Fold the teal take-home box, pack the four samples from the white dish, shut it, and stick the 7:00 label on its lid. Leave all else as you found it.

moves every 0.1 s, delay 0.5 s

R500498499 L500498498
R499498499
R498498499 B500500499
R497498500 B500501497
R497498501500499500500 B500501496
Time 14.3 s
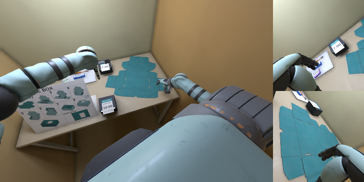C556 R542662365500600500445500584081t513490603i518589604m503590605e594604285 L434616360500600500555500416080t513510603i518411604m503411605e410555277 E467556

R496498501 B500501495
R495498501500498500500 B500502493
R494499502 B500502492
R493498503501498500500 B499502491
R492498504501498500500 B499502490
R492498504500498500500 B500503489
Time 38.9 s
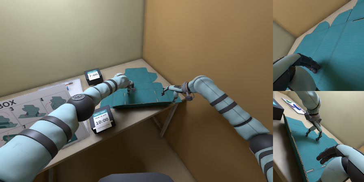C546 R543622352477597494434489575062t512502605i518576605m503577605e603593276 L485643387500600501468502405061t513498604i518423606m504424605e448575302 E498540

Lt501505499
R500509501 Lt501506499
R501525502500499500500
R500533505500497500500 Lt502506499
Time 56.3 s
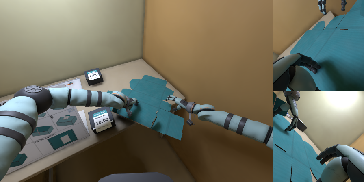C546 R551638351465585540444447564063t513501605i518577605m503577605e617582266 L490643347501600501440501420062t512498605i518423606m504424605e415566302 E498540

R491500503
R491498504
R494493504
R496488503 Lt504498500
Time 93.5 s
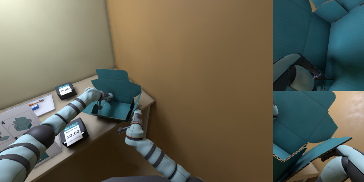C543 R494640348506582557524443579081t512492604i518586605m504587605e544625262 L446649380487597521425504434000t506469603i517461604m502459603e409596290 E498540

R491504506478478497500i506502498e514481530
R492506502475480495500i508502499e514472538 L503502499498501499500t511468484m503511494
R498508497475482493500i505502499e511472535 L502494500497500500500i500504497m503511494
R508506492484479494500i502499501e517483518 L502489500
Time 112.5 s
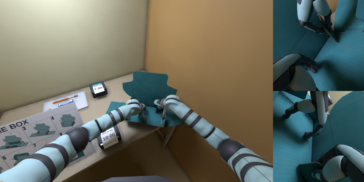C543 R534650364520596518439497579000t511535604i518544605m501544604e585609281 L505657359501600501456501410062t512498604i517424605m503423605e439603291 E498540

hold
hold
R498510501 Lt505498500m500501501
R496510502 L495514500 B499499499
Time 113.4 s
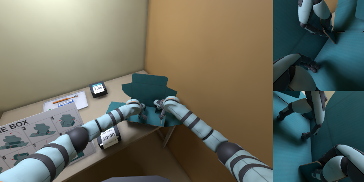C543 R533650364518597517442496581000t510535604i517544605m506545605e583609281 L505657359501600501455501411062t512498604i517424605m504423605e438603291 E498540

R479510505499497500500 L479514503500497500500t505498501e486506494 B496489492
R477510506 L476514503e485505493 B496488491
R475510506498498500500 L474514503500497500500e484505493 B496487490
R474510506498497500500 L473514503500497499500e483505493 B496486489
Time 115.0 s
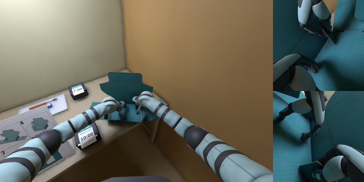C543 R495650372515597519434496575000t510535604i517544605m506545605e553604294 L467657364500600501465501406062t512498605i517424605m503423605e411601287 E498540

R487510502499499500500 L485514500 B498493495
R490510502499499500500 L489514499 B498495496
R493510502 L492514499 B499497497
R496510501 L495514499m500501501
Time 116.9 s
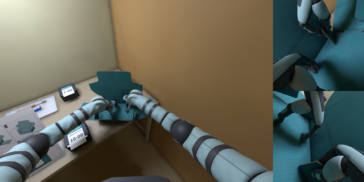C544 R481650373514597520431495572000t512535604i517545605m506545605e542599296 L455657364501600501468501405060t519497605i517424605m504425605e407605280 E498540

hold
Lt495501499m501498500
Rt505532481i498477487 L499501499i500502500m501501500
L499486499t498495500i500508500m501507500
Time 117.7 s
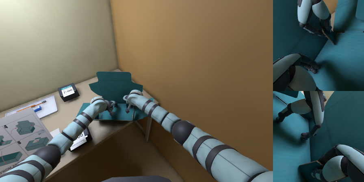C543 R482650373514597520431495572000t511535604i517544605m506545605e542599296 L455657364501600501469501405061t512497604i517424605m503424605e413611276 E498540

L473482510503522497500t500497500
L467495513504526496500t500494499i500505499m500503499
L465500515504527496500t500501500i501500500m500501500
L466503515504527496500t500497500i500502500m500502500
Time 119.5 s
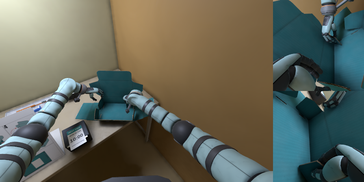C543 R482650373514597520431495572000t511535604i518544605m507545605e542599296 L430636374513599508417516447030t513482604i517439605m503440605e404592289 E498540

L500524497t500496500i500505500m500499500
L504515498500499500500t500495500i500507500m500499500
L509505497i500507500
L511500497500498500500t500496500i500506500
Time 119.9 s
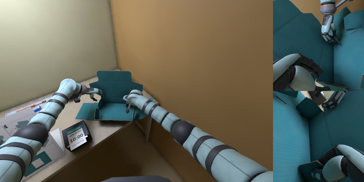C543 R481650373514597520431495572000t511535604i518544606m506545605e542599296 L430640373513599508417516447030t513482604i517440605m503440605e404595287 E498540

L512500497t501500500i500507500
L512499499500498500500i500507500
L512499501i500507500
L513500503500499500500t503492498i500504498m500502499
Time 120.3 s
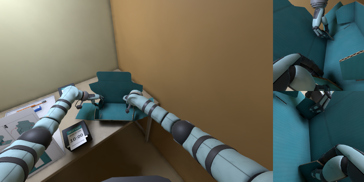C543 R481650374514597520431495572000t511535604i518544606m506545605e542599296 L431648371514599508417516446021t513477605i517446606m503441605e406598286 E498540

L514500504500498500500t505478495i499508495m500506498
L511499504t505467488i499514491m500510496
L507498503t505467484i499515488m500510496
L504497502t503480492i500512493m500504499
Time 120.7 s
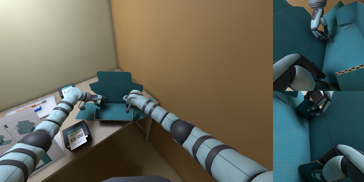C543 R482650374514597520431495572000t511535604i518544605m506545605e542599296 L435648371513599508418515444021t510481605i518454606m503441606e407600285 E498540

Lt502489496i499512494m500500501
Lt502486495i499515493m500499501
Lt501492497i499511495m500498501
L501499500t500491497
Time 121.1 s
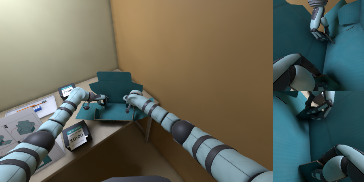C543 R481650374514597520431495572000t511535604i518544606m506544605e542599296 L439649372513599509419515443002t512469603i517459604m503448603e409600286 E498540

L501504501499499504500t500493498i499508496m500498501
L501510501498498508500t501496499i502506498m500497501
L502515501498498510500
L502519502498498510500t501494498m500499500
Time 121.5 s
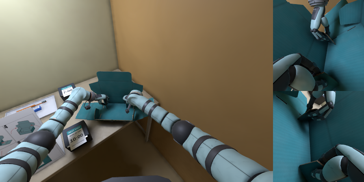C543 R481650373514597520431495572000t511535604i518544606m506544605e542599296 L440649372513599509420515443001t514469603i519459604m503450603e409600286 E498540

L502518502498499510500t501493498i500507497
L501516501498499509500t501491497m500501500
L501513500499499506500t501489496i499507496
L501511499t502488495m500502499
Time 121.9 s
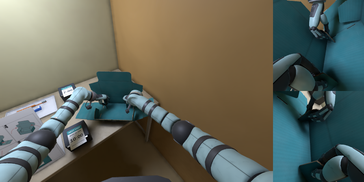C543 R481650374514597521431495572000t511535604i518544605m506545605e542599296 L440651373505600507420509441004t512470603i517459604m503447604e411599288 E498540

L500512499
L499514500t503485496i499506498m500502500
L499514499t503485496
hold
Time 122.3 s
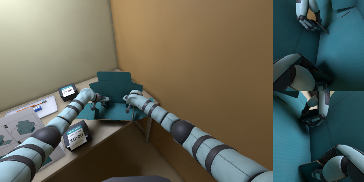C543 R481650374514597520431495572000t511535604i518544605m506545605e542599296 L440657374492600505421496439004t512471604i518460604m503447604e414598289 E498540

hold
hold
R500501499496486500500t502519492i499487494m498494497 L499515499t504482493i499507496m500501499
R502498496494474500500t500502500i500499500m500499500 L499516499t505472487i499513492m500505498
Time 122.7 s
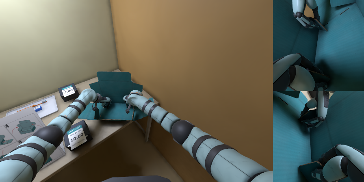C543 R481650374514597521431495572000t511535604i518544605m507545605e541599298 L440658375490599505421496439003t511471603i517462603m503449603e415598291 E498540

R504495495496478500500t500499500i499501500m501501500 Lt506469485i499515491
R507493495498486500500i498502500m501502500 Lt506468484i500516491m500505498
R513493494499489500500t501500499i499502500m501503500 Li499517491
R518494494499490500500t500498499i499502499m500502499 L499516499t506468484m500502499
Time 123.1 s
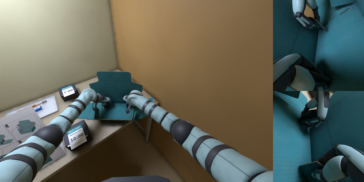C543 R482650374514597520428495570000t510535604i518544605m506545605e543598298 L440658375490599505421495439003t511471603i517462603m503450604e415598291 E498540

R519493496499493500500t501492500i499506499m500507499
R516489499499495500500t501487500i499512498m498511498
R510474501t502483501i499518498m496517498
R505461501499501500500t501481501i498522497m496519497
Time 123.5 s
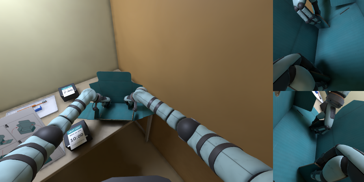C543 R485648371508598520412498547002t510533604i519548606m507547606e550598299 L441658375490599505421495439000t511471603i517462603m503455601e415598291 E498540

R507460497497509503500t501481500i499520499m496520498
R511466491494516507500t501481500i500515501m499516500
R514477487492521509500t500482499i501511501m500513501
R517487485491524509500t500488499m501506501
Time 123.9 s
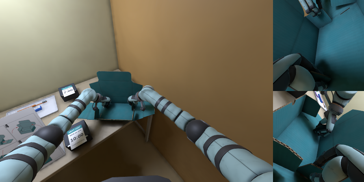C543 R491643368506598520407498537023t511524604i518559605m507561606e558598299 L441658375490599505421496439000t512471603i517463603m503456601e415598291 E498540

R518491484491525510500
R518492484492525510500
R519495484492525510500
R522499483492525510500
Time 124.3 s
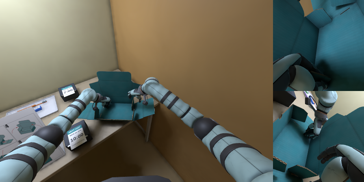C543 R495626364502599514415494552069t513501605i517582605m503583604e567598298 L440658375490599505421495439000t512471603i517463603m503456601e415598291 E498540

R530510482494523510500
R537523481497520510500
R540531482499517510500e524525447
R541535484500514509500e522521444
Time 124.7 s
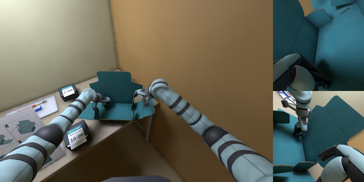C543 R503622356490599504442491581081t512492604i518586605m504587605e575605290 L440658375490599505421495439000t512471603i517463603m503456601e415598291 E498540

R537537486501512507500
R531539488501510506500
R518540494500506504500
R505537500
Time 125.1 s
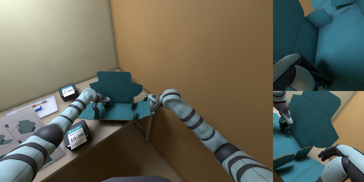C543 R517627346475597504474489596081t512492604i518586605m504587605e585615271 L440658375490599505421495439000t512471603i517463603m503456601e415598291 E498540

R499523502
R498508503
hold
R499500503
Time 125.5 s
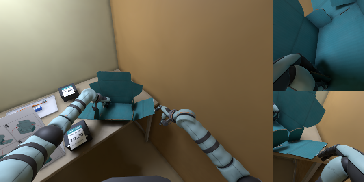C543 R532644340465593510492486599081t512492604i518586605m504587605e591620252 L440658375490599505421496439000t511471603i517463603m503456601e415598292 E498540

hold
hold
R499501504
R499502506
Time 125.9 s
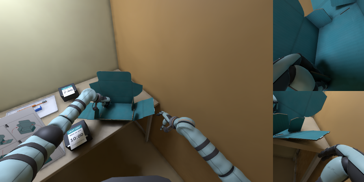C543 R533652339465593510492486599081t512492604i518586605m504587605e590621251 L440658375490599505421496439000t512471603i517463603m503456601e415598291 E498540

R499502506
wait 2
R486497503500501499500
R474493504501501499500
R472488504503501500500
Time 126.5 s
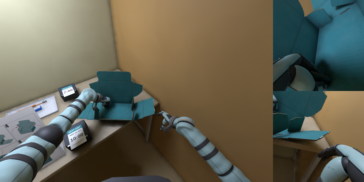C543 R533652340465593510492486599081t512492604i518586605m504587605e589620251 L440658375490599505421496439000t511471604i517463603m503456601e415598291 E498540

R473485503505501500500
R475483503505501500500
R475483504505501500500
R475483504506502499500
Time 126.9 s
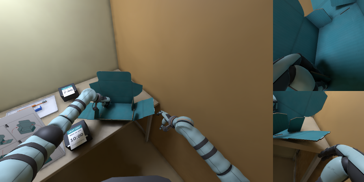C543 R529651340465593511493486599081t512492604i518586605m504587605e585622252 L440658375490599505421495439000t511471604i517463603m503456601e415598291 E498540

R474485504507502499500
R472492503509504497500e477505498
R471500503512507495500e479504499
R470505504513511493500e476503501
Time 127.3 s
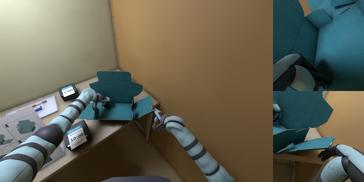C543 R518644341465592519495478597081t512492604i518586605m504587605e576625253 L440658375490599505421496439000t511471604i517463603m503456601e415598292 E498540

R470507504512514492500e471502504
R468507506511517490500e461500506
R470506507510518489500e453499505
R479502506506511492500i502499500e467498502
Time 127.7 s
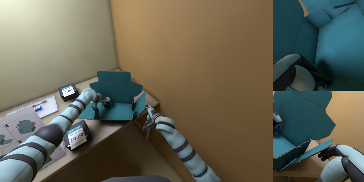C543 R507639342470590532499466594081t512492604i518586605m504587605e566628253 L440658375490599505421496439000t512471604i517463603m503456601e415598292 E498540

Ri502498501
Ri503497501
R496503505498500497500i503497501
Ri503497501
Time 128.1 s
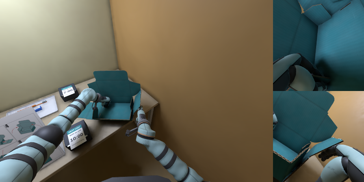C543 R495641344490584554515448584081t512492604i516586605m504587605e550628254 L440657376490599506421496439000t511473604i517465602m503456601e414598292 E498540

R497503505497499497500i503497501
R503501503494494500500
R510498501490489503500e527501504
R516496500489488505500i502500500e533499506
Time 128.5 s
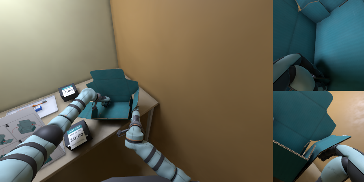C543 R493641344496581558519444580080t512492604i516584605m504587605e547628254 L440657376491599506421496439000t510474604i517466602m503456601e414598292 E498540

R518495500489488505500
R518495500489489505500i501501500
R518495501490490505500
R518494502490491505500i500502499 L499514499
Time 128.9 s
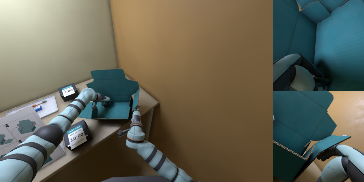C543 R495641343491584554516448584078t512492604i518580607m504587605e554628255 L440657376491599506421497439000t510473604i517466602m503456601e415598292 E498540

R517495503491493505500i499502499 L499509499
R510498503494496502500 L499506499
Ri499501500 L500503499
R501499501i499500500 L500502499
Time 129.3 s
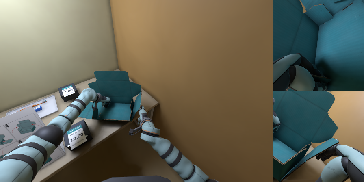C543 R502639341475589539505461592078t512492604i519580607m504587605e567627256 L440657375490599505421495439000t510473604i517464603m503456601e415598292 E498540

Lt506469484i498518489
Ri499499500
hold
Ri500499500
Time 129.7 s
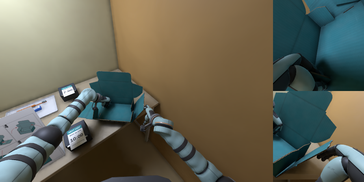C543 R507637340467591527498471596079t512492604i518582606m504587605e574625256 L440657374490599505421495439000t511471604i517463604m503456601e414598289 E498540

Ri500499501
R500499498i500498501 Li498520488
R501498496
Ri500499500
hold
Ri501502499
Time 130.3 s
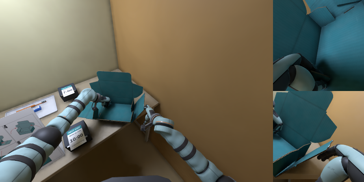C543 R508637340468591527498471596079t512492604i517580606m504587605e574625256 L440657374491599505421496439000t511470603i517461604m503456601e414599289 E498540

Ri501503499
hold
L500502498
L500501498
